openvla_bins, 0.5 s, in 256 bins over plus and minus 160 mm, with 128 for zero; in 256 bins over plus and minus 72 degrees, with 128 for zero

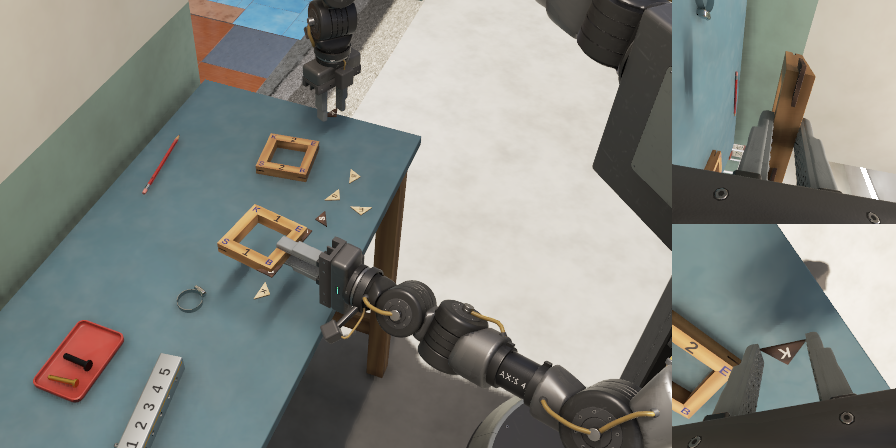R -9 -229 1539, -1 69 73, 74 -48 47, 38. L -76 42 1184, -85 -38 36, 1 -69 -72, 19. Camera 1014, 1 -69 -73

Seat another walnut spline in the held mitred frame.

99 160 62 126 71 68 67 128 128 128 128 128 128 0
